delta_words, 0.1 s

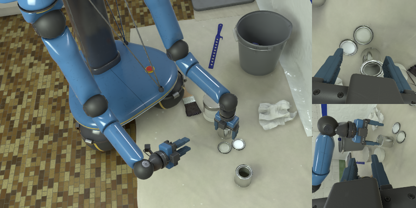R -16 1271 744, 72 32 62, 3 87 -49, 30. L 169 1428 894, 0 100 0, -78 0 62, 80. Camera 1576, -9 80 60, 99 11 0

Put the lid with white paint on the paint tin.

R down 20 L down 20
